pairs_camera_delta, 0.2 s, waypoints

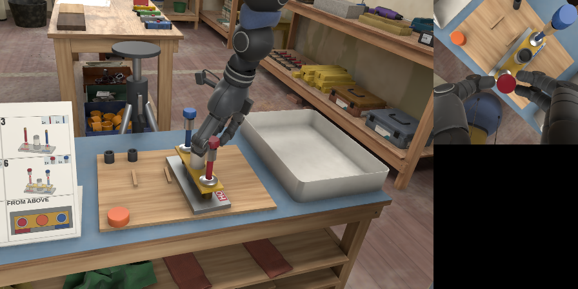R -15 2 823, -31 73 61, 50 -42 76, 36, tips 0 -30 158, 15 28 160, -15 28 160. Camera 582, 9 -86 -50

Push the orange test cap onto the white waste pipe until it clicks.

position x=+1 y=+0 z=-1 grip=+5 thumb thumb_x=+0 thumb_y=-2 thumb_z=+1 index index_x=+0 index_y=+3 index_z=+0 middle middle_x=+0 middle_y=+3 middle_z=+0
